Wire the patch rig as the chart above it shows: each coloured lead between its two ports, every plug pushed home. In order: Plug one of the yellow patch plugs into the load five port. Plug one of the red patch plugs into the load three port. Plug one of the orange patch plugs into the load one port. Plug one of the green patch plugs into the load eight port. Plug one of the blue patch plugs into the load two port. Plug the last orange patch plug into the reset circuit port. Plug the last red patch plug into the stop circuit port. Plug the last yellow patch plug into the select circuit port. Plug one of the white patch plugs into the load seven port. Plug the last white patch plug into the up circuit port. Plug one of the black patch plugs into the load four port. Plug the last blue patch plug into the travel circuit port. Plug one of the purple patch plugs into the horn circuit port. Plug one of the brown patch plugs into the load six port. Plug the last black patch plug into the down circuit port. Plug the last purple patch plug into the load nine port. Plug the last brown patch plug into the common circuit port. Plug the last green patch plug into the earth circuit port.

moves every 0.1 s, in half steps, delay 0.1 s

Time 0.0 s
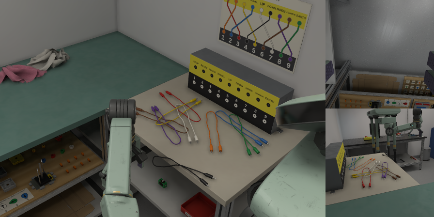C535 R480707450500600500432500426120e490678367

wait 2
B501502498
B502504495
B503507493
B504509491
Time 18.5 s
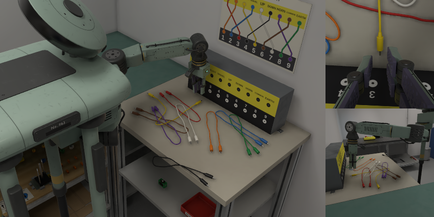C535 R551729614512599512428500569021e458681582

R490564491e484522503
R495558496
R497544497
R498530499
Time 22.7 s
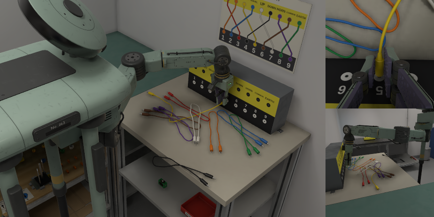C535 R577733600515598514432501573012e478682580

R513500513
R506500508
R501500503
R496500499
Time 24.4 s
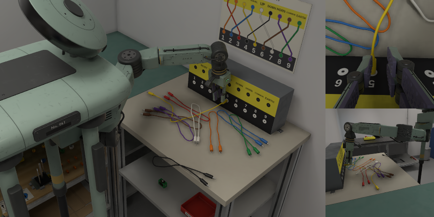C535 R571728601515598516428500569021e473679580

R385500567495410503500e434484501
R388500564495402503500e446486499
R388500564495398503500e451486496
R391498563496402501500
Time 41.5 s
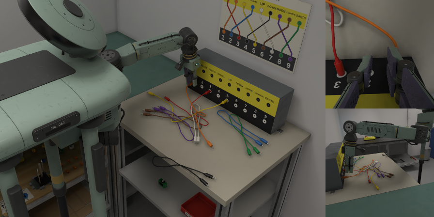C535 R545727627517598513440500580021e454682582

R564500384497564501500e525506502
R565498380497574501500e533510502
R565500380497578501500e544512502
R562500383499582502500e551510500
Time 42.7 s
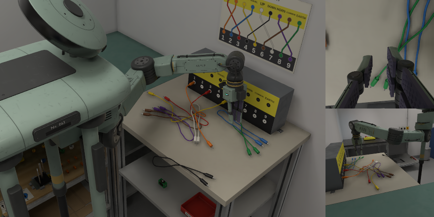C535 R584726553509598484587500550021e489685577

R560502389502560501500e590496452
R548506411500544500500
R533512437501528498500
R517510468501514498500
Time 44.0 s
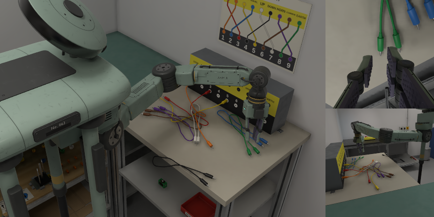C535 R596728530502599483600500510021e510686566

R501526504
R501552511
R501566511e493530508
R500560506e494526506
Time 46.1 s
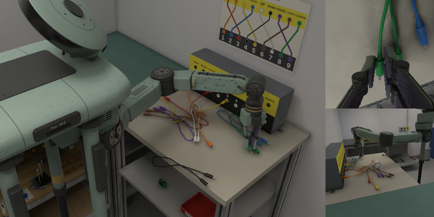C535 R596736534505599484595500531012e506690568

R496472543498406499500e464476520
R496482545498402499500e462480519
R496488543499402497500e463480517
R496492545499402497500e470482513
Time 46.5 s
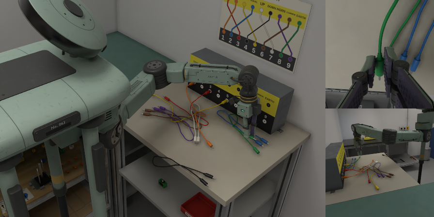C535 R595732543516598490553500585012e499685572

R496494543499404497500e476480509
R498494546501402498500e482474504
R498494546501402498500e489476501
R501496549501402498500e501480496
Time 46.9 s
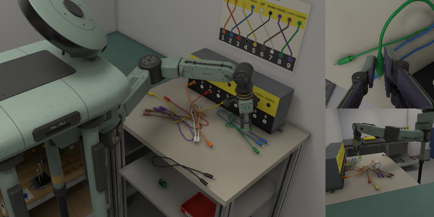C535 R594731552520598501495500600012e495682574

R507500555501404498500e516484490
R516504560503408499500e524484485
R524510556503442499500e530494485
R529512545500476500500e530506487
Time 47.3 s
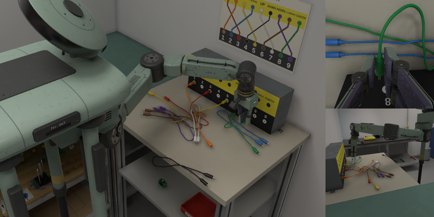C535 R596731563516598514435500576012e497678572

R521510526e517508493
R508504509
R502500501
hold
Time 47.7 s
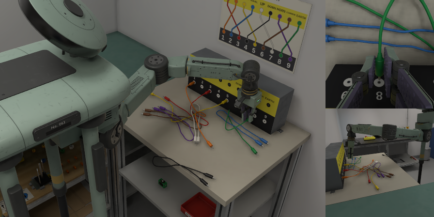C535 R600732568515598514431500573012e501679570

hold
hold
hold
hold
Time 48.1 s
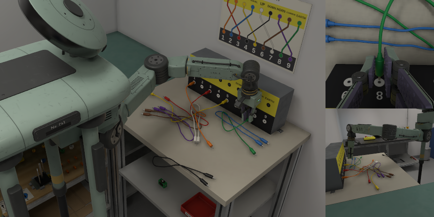C535 R600733568515598514432500573012e501679570

hold
R503500503
R508502509501500498500
R510504509
R508506507
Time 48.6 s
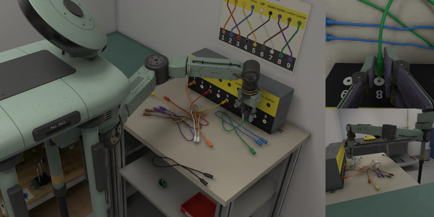C535 R601733569516598515432500573012e502680570

R508504507
R510500509
R511500510
R513500513
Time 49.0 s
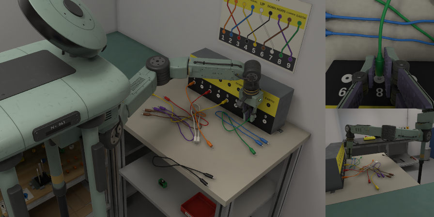C535 R602733570516598514432500573012e503680569

R513500513
R515500513
hold
hold
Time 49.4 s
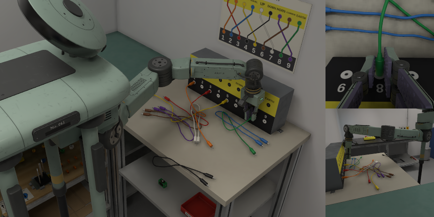C535 R604733572515598514432500573012e505681568

R501500503
R496500499
hold
hold
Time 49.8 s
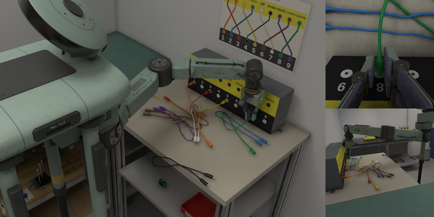C535 R604733572517598515432501573012e504681569

R498500499499500502514
R498500499500500500509
hold
hold
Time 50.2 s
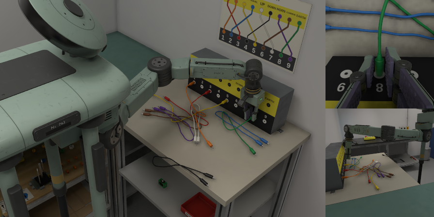C535 R604733572516598514432501573019e504681569

R499496497
R496478482
R493460464501506503500e500472494
R499464451499538502500e501480496
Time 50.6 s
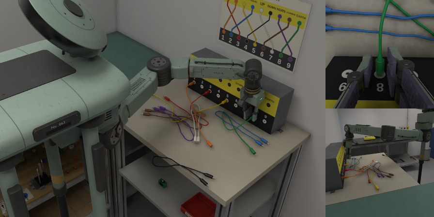C535 R603731569517598515432501573021e504678569

R509480446499572502500e500500500
R512496451499590504500e502512501
R512500458499592504500e507516498
R513500460499594504500e513516494
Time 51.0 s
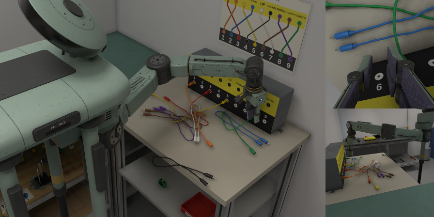C535 R604727560519598507469499595021e504679568

R513500462499594502500e522516490
R511500459499594502500e528512486
R509502459501592503500
R511506459501586503500
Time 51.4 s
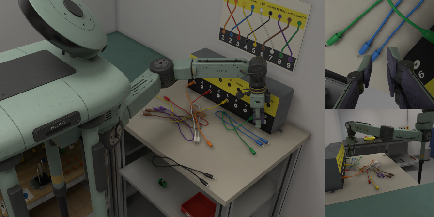C535 R607727551517598493536500593021e508682566

R511510461501578503500
R506510475502550501500
hold
R500500500500502500500
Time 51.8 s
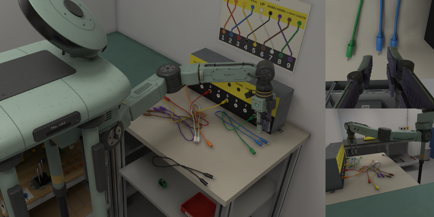C535 R609728544511599487578500563021e514685562

hold
R500500500
R499504502
R496526507e491506508
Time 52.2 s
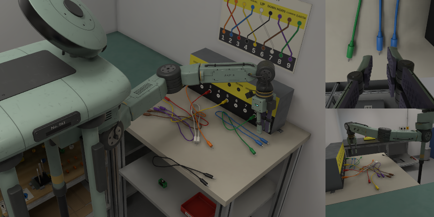C535 R609728544510599487578500562021e514685562

R492550510500502500500
R493562508
R494560504500502500500
R497544503
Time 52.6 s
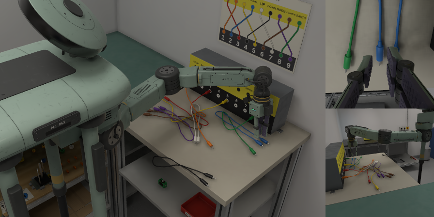C535 R608737545510599487579500561021e512689564

R499528502
R500516500
R500508500
R500504500
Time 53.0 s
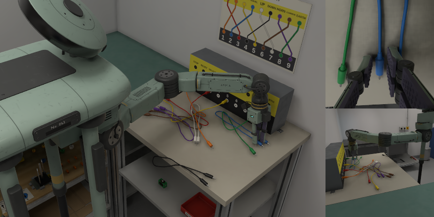C535 R607744546510599487579500561021e512693565

hold
R500504500499500502479
hold
hold
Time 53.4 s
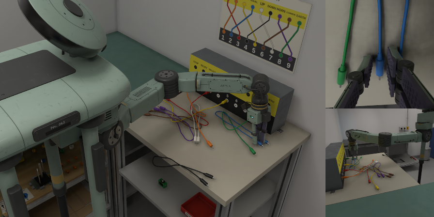C535 R607744546510599487579500561018e512693565

hold
hold
hold
hold
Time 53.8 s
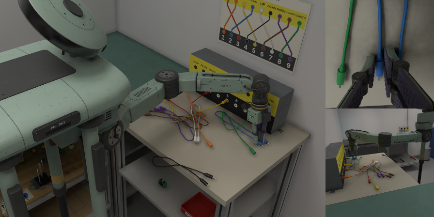C535 R607744546510599487579500561012e512693565

hold
R493472496500498500500e492480504
R483446488500492500500e487466508
R448452472500482500500e457474528
R413484457498472499500e428492546
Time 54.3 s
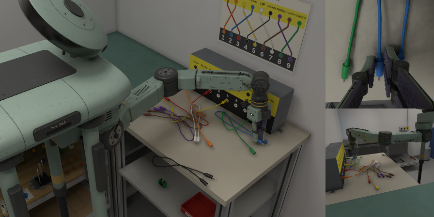C535 R606739545511599488578499563012e511689565

R388506463498464499500e404504555
R379508477496460501500e390502552
R374504500496456501500e386498545
R379496523497454501500e381492536
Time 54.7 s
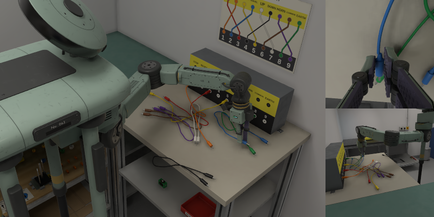C535 R582738538515598491558499582012e486688578

R388484547497450501500e379488528
R397476569497448501500e378488519
R413470585497446501500e392486508
R422470594500446500500e401486501
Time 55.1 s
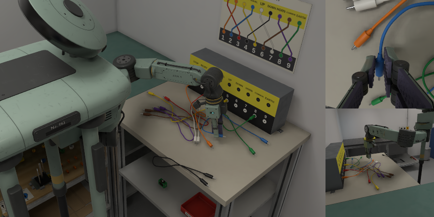C535 R562735547518598495529500596012e467686582

R432472604500446500500e409482495
R440474611500446500500e423482491
R450478614500446500500e440486491
R457480618503446499500e453488491
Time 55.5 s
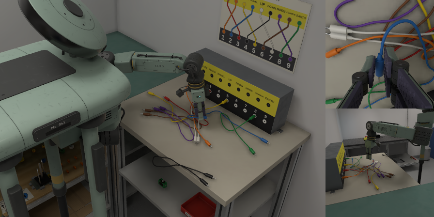C535 R547729568520598501491500600012e447683582

R464484621503450499500e465490493
R470490623503454499500e478494495
R480500624502456501500e498498499
R493510624503458499500e516500503
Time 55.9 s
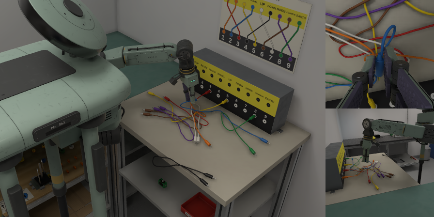C535 R539725593519598509456500590012e439682580

R515520619503464499500e542502507
R533528610503470499500e559508511
R544530582503482499500e565510509
R541526554e553514507
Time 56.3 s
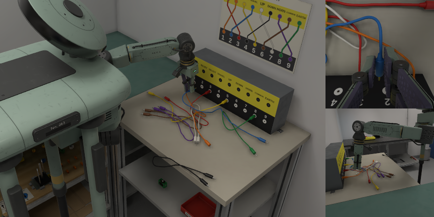C535 R541729618516598513434501575012e447683582

R527516528e532510504
hold
hold
hold
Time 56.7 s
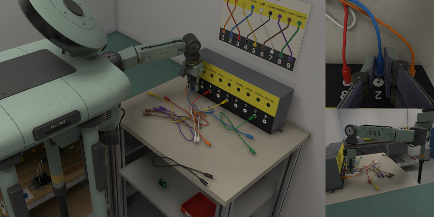C535 R547732625516598515431500573012e454684583

R503500499
hold
R503500499
R503500499
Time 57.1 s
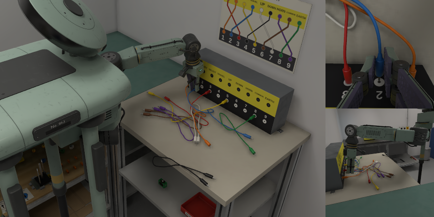C535 R547732625516598515431500573012e454684583

hold
hold
hold
R503502505
R505504510
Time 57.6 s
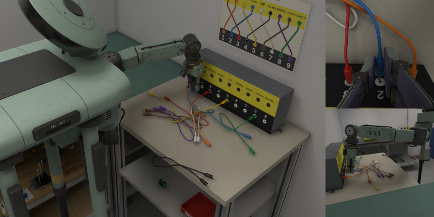C535 R547732625516598515432500573012e454684583

R507506511
R508506507
R508504507
R510500508
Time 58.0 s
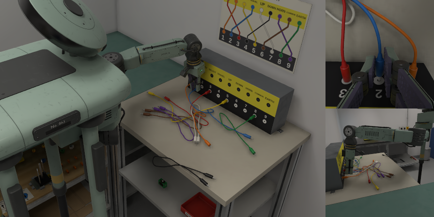C535 R549733627516598515431500573012e456685583

R511500510
R513500513502500501500
R513500513
R515500513
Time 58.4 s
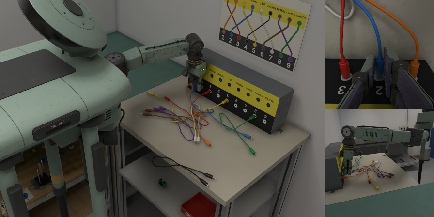C535 R550733628515598514432500573012e459685583

hold
hold
R501500503
R499500497
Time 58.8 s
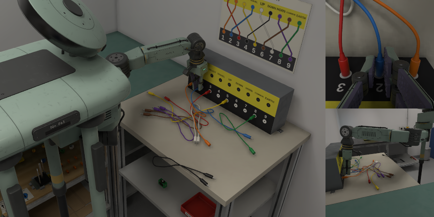C535 R551733629514598514432499573012e461685583

R497500497
hold
hold
R498500499498500499514
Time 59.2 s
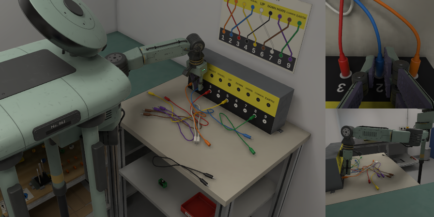C535 R551733629516598516432499573012e460685583

R498500499498500499509
hold
hold
R497488491
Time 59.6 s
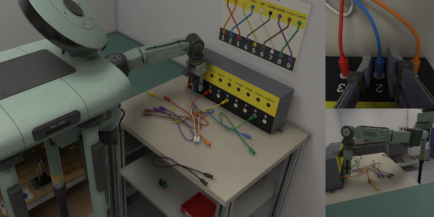C535 R551733629516598515431500573024e460685583

R490468473
R489460444499512502500e472472495
R498474411499534502500
R507490389499556502500
